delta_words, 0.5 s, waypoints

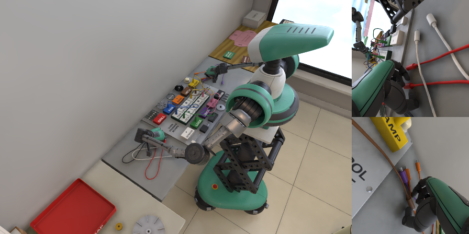R 285 1121 1410, 24 90 37, -82 -1 57, 13, tips 17 27 107, 17 67 108, 6 43 74, -10 40 66, -21 39 60. L -105 1123 811, -15 91 40, -94 0 -35, 13, tips 17 -27 106, 17 -67 107, 6 -44 74, -10 -40 66, -22 -39 60. Base. Camera 1942, 0 75 67, 100 0 0

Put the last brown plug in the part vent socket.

R right 14 up 6 near 17 cw 12 open 1t500500500i499501500m500500500r500500500l500500500 L right 0 tipaway 0 close 8t500496500i500506500m500500500l500500500 B500500500
